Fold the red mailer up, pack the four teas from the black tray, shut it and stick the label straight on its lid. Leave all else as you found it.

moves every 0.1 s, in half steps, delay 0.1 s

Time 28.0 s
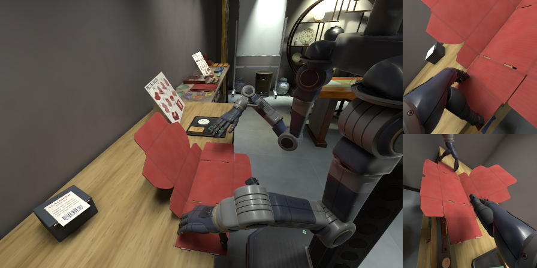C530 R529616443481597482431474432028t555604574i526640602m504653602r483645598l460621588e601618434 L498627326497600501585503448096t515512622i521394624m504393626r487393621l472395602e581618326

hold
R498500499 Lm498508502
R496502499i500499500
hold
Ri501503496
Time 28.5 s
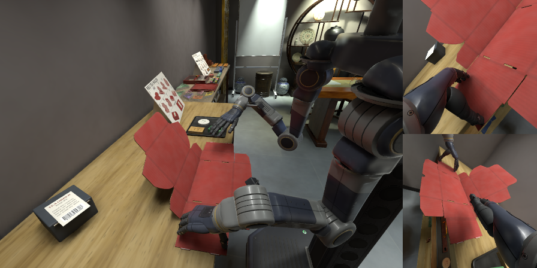C530 R528616443481597482431474432027t555604574i526638603m504653602r483645598l460621588e601618435 L498627326497600501585503448096t515512622i521394624m504393626r487393621l472395602e581618327

Lm498508501
hold
hold
Rt502499501i500502498l499503497 Lm498509502
Rt517484510i498495505m500495505r500499501
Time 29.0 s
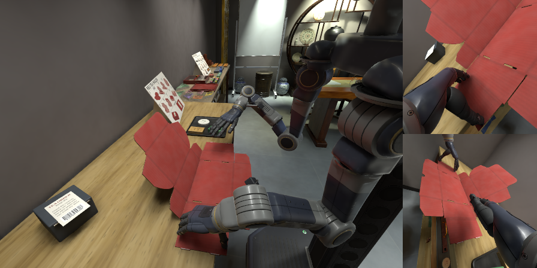C530 R528616443481597482431474432028t555604574i527640601m504653602r483645598l460621587e601618435 L498627326497600501585503448096t515513622i521394624m504393625r487393621l472395602e581618326

Rt522456528i496482515m500485513r501491509l501499502
Rt502428542i496473520m500470519r503483515l505495506
Rt460412540i497473516m500465515r504475517l509487513
Rt442427521i498482509m500472509r503480512l509487512
Rt455458504m500484503r502484508l506491507
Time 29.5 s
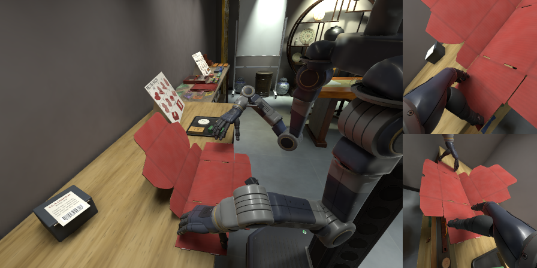C530 R528616443481597482431474432088t538506626i521606624m504613624r486619617l469611598e601618435 L498627326497600501585503448096t515513622i521394624m504393625r487393621l472395602e581618326

Rt479481497r501488504l503495504
Rt492493498l501497503
Rr500496501
R500496498l501499501 L503520495m499509503
R500488498e500488500 L503510495e510488500
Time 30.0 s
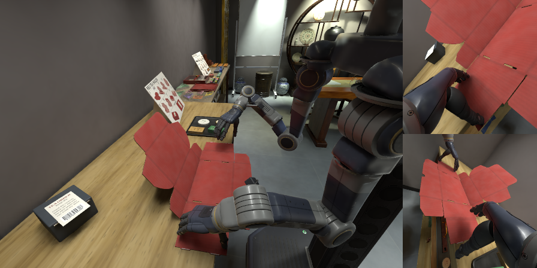C530 R528616443482597482431474432096t515488623i521605625m504606625r487607622l472603603e601618435 L498627326497600501585503448096t516512622i521394624m504393625r487393621l472395602e581618326

R500474498e502472500 L503496495e511472502
R500458498e500460500 L503476497t501498500m498510502e506460501
R501448498e497456503 L504454499t498502500m499506500e496456499
R504446499e497456503 L504444499t497503500m501495498e492456500
R504454499e500458500 L502452500t497503500m501492498e496458501
